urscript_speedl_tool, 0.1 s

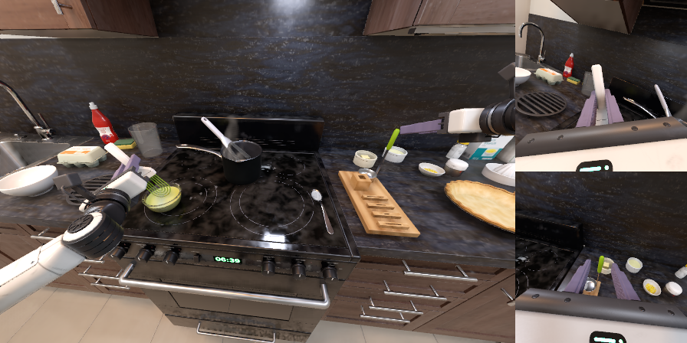R 472 192 494, -5 47 88, 100 0 6, 50. L -369 265 426, -33 1 94, 84 -46 30, 19. Base. Head -6 35. Camera 432, 0 57 82, 100 0 0

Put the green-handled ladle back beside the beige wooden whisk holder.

speedl(in_tool([0.000, 0.000, 0.000, 0.00, 0.00, 0.00]), a=5) # right
rq_move(156) # right
speedl(in_tool([0.032, 0.015, -0.003, -0.01, 0.01, 0.02]), a=5) # left
rq_move(255) # left
set_base([0.000, 0.000, 0.00])
set_head([0.00, 0.00])
